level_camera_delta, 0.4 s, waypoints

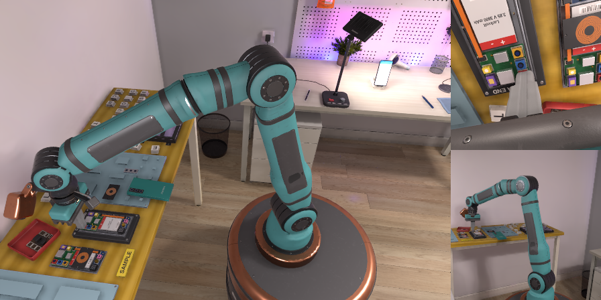R -410 772 534, -1 100 0, -14 0 -99, 0. Camera 809, 0 67 74, 100 0 0

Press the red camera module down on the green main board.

R499501500500500499501
